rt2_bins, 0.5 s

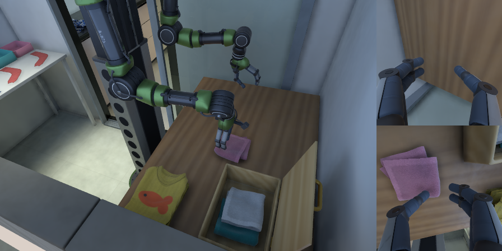R 439 -113 105, 0 -11 -99, 0 -99 11, 38, tips 0 -28 146, 12 27 147, -12 27 146. L 413 273 138, 53 0 -85, -85 0 -53, 59, tips 0 39 146, 12 -38 147, -12 -37 147. Base. Camera 659 -713 813, -39 61 -69, 87 48 -7

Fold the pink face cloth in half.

0 129 143 125 131 128 128 171 128 127 128 128 130 128 128 130 128 128 128 128 128 128 128 134 128 128 128 128 128 128 128 128 128 128 128 128
